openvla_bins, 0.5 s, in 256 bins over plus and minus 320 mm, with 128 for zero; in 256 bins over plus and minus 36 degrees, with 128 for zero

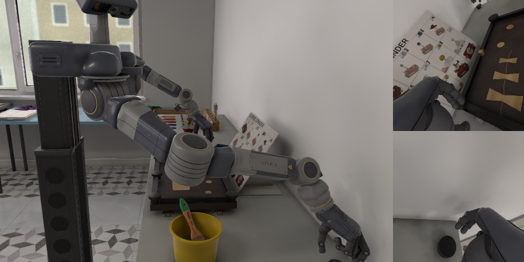R 365 314 762, -2 96 27, 88 15 -45, 60, tips 15 9 124, 23 84 125, 6 84 125, -10 40 66, -22 39 60. L 27 56 1420, -2 96 26, -82 -17 54, 30, tips 15 -24 124, 24 -69 126, 6 -69 125, -10 -40 66, -22 -39 60. Base. Camera 555, 2 -96 -26

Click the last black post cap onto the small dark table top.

129 134 129 127 130 127 160 128 128 128 128 128 128 128 128 128 128 128 128 128 128 128 128 128 128 128 128 128 81 128 128 128 128 128 128 128 128 128 128 128 128 128 128 128 128 128 128
